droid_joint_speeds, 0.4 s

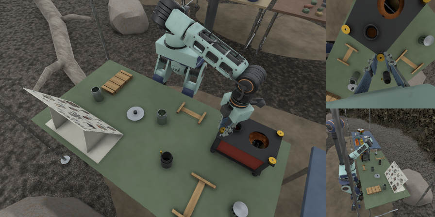R joints -16 61 64 77 -55 75 -60, 406 454 220, 0 0 -100, 61 79 0, 25. Torso joints 356. Base. Camera 864 450 866, -50 -33 -80, -55 84 0

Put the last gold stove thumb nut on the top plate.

[-0.02, 0.04, -0.05, 0.03, -0.03, -0.07, 0.03, 0.90, 0.000, 0.000, 0.000, 0.000]
